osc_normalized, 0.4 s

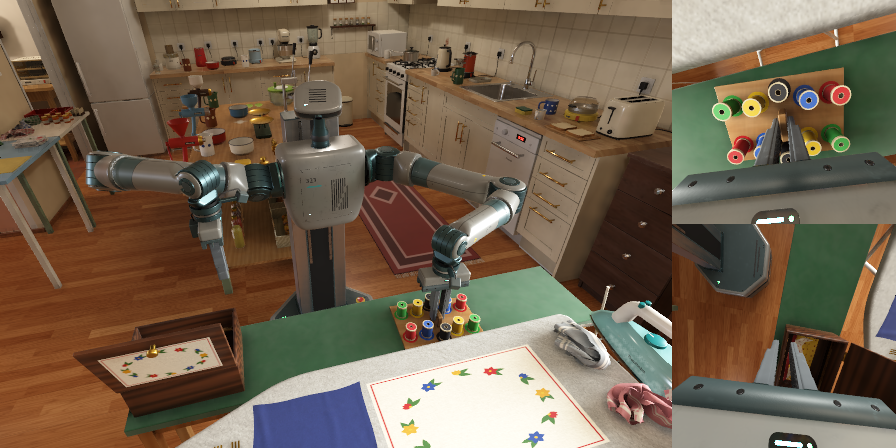R 455 -367 1036, 0 1 -100, 100 1 0, 20. L 591 195 835, 0 0 -100, -13 -99 0, 13. Base. Camera 1237 -273 1633, -81 22 -54, 28 96 -3

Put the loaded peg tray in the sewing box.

[0.000, 0.000, 0.000, 0.000, 0.000, 0.000, 0.69, -0.005, -0.011, 0.130, 0.000, 0.000, 0.000, 1.00, 0.000, 0.000, 0.000]
